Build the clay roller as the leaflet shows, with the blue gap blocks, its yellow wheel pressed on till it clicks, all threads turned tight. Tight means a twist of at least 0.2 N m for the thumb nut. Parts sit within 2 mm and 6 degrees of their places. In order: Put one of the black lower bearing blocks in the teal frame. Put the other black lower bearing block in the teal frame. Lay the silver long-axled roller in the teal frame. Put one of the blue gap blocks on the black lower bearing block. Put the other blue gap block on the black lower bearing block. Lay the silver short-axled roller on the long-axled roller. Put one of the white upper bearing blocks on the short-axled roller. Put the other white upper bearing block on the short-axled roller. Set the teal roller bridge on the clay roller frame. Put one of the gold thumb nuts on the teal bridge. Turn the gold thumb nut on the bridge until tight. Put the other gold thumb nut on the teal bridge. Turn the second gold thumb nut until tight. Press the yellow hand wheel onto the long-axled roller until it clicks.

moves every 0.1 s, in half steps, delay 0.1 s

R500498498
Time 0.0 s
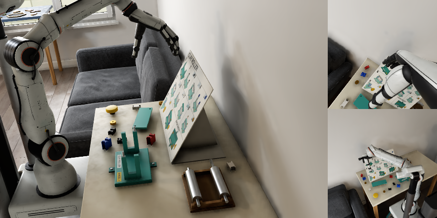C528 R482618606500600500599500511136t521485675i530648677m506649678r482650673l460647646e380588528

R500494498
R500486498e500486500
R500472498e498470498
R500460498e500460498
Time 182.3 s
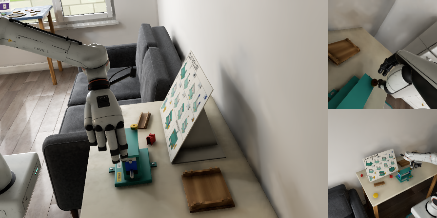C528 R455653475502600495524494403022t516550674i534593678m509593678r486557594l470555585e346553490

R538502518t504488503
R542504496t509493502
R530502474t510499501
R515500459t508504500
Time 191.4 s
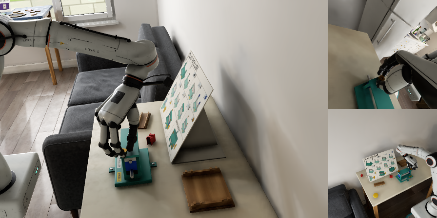C528 R459654480499600498433498426024t522545676i534586677m509594678r486560580l468559573e379563495

Rt499474500i500519501m500516500r500498508l501498505
Rt499477499i499513501m500511500r499500506l502497505
Rt499484499m500504500r499500505l501498504
Rt500499500i500502500m500499500r500500503l501499504
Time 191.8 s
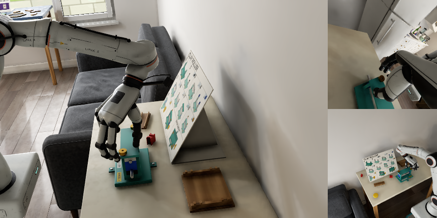C528 R459654480499600498433498426073t521515676i534608678m509611678r486558589l470556581e379563495

Rt500508501r500500503
Rt500510501r500499502l500500502
Rt500507501r500499502
Rt500505501
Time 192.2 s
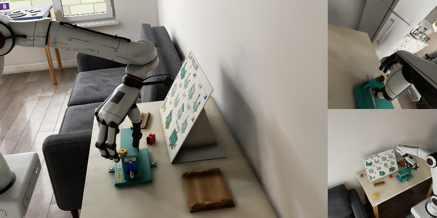C528 R459654480499600498433498426068t521521676i534609678m509610678r486558593l470555584e379563495

hold
Rt500503500
hold
R498494500
R496472501502502500500t500502499
R494450509502498500500t500500499
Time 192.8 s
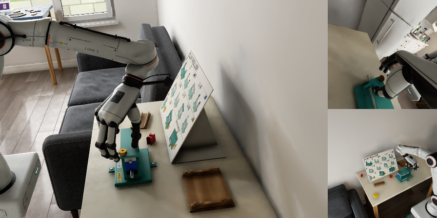C528 R459654481499600499433498426064t521524677i534609678m509610678r486557594l469555585e379563495

R486444537503486504500t500499500
R480452567503474506500
R478478581501468508500
R478500589500466510500t500499500
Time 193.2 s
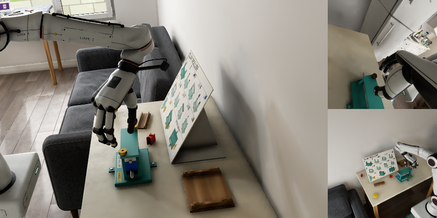C528 R456643488497600501440499420064t521524677i534609678m509610678r486557594l469555585e374561496

R480516591500466510500
R482518589500466510500
R481518587500466510500
R481518587500466510500
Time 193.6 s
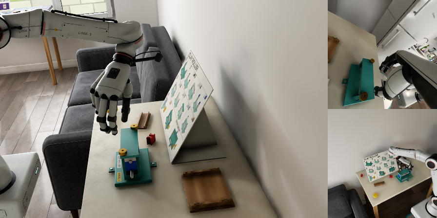C528 R452645508490599498464494407065t521523677i534609678m509610678r486557594l469555585e372561503

R480518589500466510500
R480518589500466510500
R479516587502468510500
R480516589502466510500
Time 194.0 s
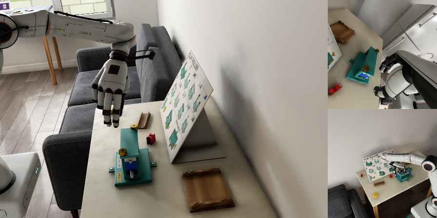C528 R447649527483598492489490401065t521523677i534609678m509610678r486557594l469555585e373563511

R482518589502466510500
R482518589502466510500
R479518587502466510500
R479518587502466510500
